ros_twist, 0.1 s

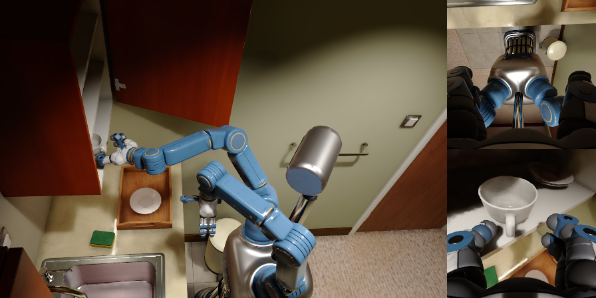R 637 -287 514, 73 -58 -35, -60 -79 7, 60, tips 0 -43 116, 15 40 118, -15 39 117. L 308 -35 451, 0 0 -100, 0 -100 0, 115, tips 0 72 116, 15 -71 117, -15 -71 117. Camera 472 614 1532, -18 -65 -74, -98 14 13

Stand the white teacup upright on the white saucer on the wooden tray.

right_twist: {linear: {x: 0.012, y: 0.013, z: 0.001}, angular: {x: 0.00, y: 0.14, z: -0.20}}
right_gripper: {position: 0.039}
right_thumb: {thumb_x: 0.000, thumb_y: 0.030, thumb_z: 0.000}
right_index: {index_x: 0.000, index_y: -0.033, index_z: 0.000}
right_middle: {middle_x: 0.000, middle_y: -0.031, middle_z: 0.000}
left_twist: {linear: {x: 0.000, y: 0.000, z: 0.000}, angular: {x: 0.00, y: 0.00, z: 0.00}}
left_gripper: {position: 0.115}
left_thumb: {thumb_x: 0.000, thumb_y: 0.000, thumb_z: 0.000}
left_index: {index_x: 0.000, index_y: 0.000, index_z: 0.000}
left_middle: {middle_x: 0.000, middle_y: 0.000, middle_z: 0.000}
